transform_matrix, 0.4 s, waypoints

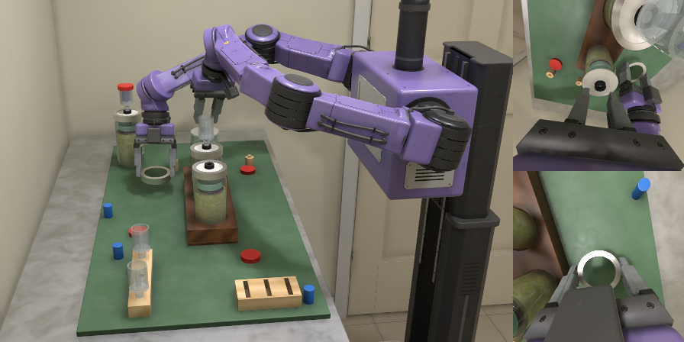R 619 -182 69, 5 28 -96, 100 -10 2, 74. L 488 -191 209, 17 -30 -94, 97 23 10, 34. Base. Camera 584 1337 735, -13 -91 -40, -99 14 1
right matrix: 0.086 0.995 0.048 0.619 0.957 -0.096 0.275 -0.182 0.278 0.022 -0.960 0.069; gripper: 0.074
left matrix: -0.187 0.968 0.169 0.488 0.926 0.231 -0.299 -0.191 -0.328 0.100 -0.939 0.209; gripper: 0.034
base: 0.000 0.000 0.000

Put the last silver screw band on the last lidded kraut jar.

right matrix: -0.617 0.780 -0.107 0.588 0.767 0.626 0.140 -0.184 0.176 0.004 -0.984 0.174; gripper: 0.064
left matrix: 0.448 0.715 0.536 0.452 0.892 -0.316 -0.323 -0.180 -0.062 0.623 -0.780 0.200; gripper: 0.074
